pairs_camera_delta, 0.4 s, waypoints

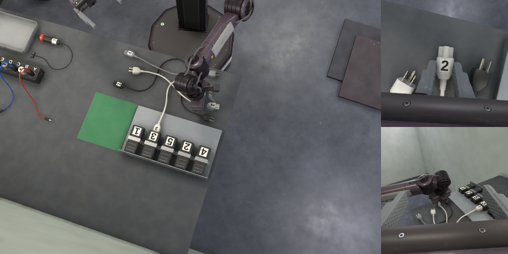R -278 -379 1161, 73 67 -14, -68 72 -12, 110. L 80 -88 1388, 46 30 84, -16 95 -25, 23. Camera 2158, -3 -27 -96

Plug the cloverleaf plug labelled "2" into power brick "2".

R: position x=+0 y=+0 z=+0 rotation rx=-0.1 ry=-0.1 rz=+0.0 | L: position x=-10 y=+6 z=-30 rotation rx=+0.7 ry=+4.8 rz=+16.9 grip=-23
